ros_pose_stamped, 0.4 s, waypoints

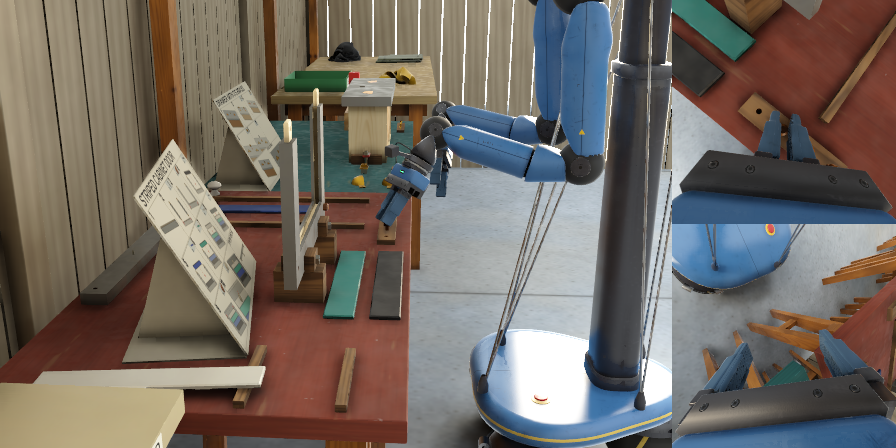R 341 -221 0, 8 56 -83, 19 81 56, 94. L 470 221 42, 50 29 -82, 50 -87 0, 15. Base. Camera 403 1893 555, 10 -95 -30, -99 -10 -1
right_pose: {position: {x: 0.3407, y: -0.2207, z: 0.0004}, orientation: {x: 0.103, y: 0.950, z: 0.294, w: 0.009}}
right_gripper: {position: 0.0940}
left_pose: {position: {x: 0.4704, y: 0.2208, z: 0.0420}, orientation: {x: -0.920, y: -0.247, z: -0.293, w: 0.079}}
left_gripper: {position: 0.0146}
base: {forward: 0.0000, left: 0.0000, turn_left: 0.000}

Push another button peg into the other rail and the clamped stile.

left_pose: {position: {x: 0.4706, y: 0.2206, z: 0.0874}, orientation: {x: -0.920, y: -0.247, z: -0.293, w: 0.079}}
left_gripper: {position: 0.0000}
base: {forward: 0.0001, left: 0.0001, turn_left: 0.000}
